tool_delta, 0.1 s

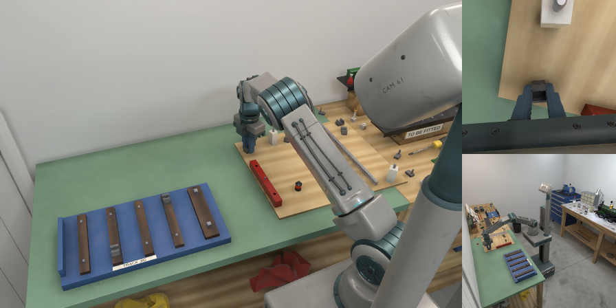R 51 822 1050, 0 100 0, 64 0 -77, 20. Camera 846, -1 63 78, 100 1 0

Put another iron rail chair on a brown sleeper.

R499500494500500499480
